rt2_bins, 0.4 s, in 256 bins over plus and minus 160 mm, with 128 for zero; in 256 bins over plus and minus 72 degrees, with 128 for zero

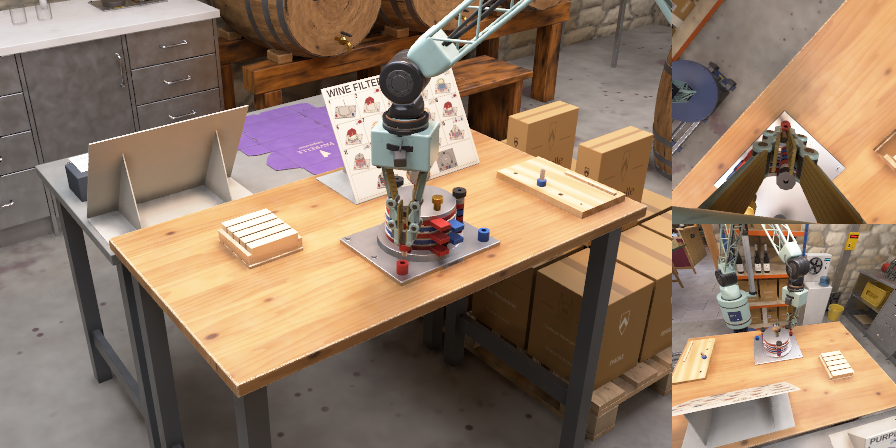R 660 436 88, -1 -1 -100, 82 57 -1, 11. Camera -432 1355 899, 72 -49 -48, -57 -82 -2

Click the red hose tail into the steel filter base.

0 128 131 121 128 128 128 255
